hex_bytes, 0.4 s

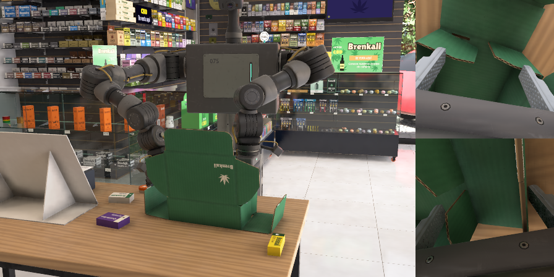R -121 460 1403, 30 95 -12, -88 32 36, 110. L 116 407 1282, -1 100 -1, -31 -1 -95, 99. Base. Camera 494, 0 18 98, 100 1 0

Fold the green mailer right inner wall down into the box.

7E371A70A875A467FC00080080080080080080016B800800800
